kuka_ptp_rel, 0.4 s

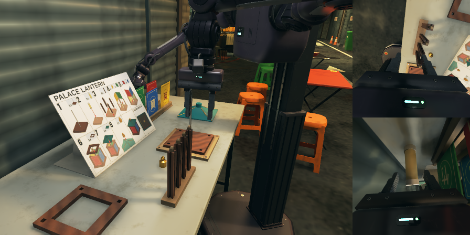R joints 55 61 -87 56 -22 40 49, 592 -402 881, 49 59 -64, -77 64 0, 64. L joints 114 68 -117 109 -83 7 10, 435 339 1056, 0 0 -100, 87 -50 0, 50. Torso joints 824. Base. Camera 649 930 1295, -23 -90 -37, -97 24 2

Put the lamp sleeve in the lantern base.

R: PTP_REL {A1 -1.77, A2 -6.44, A3 -0.11, A4 -7.42, A5 1.75, A6 0.96, A7 -0.51}
L: PTP_REL {A1 0.06, A2 0.12, A3 0.02, A4 0.18, A5 -0.05, A6 -0.04, A7 0.07}
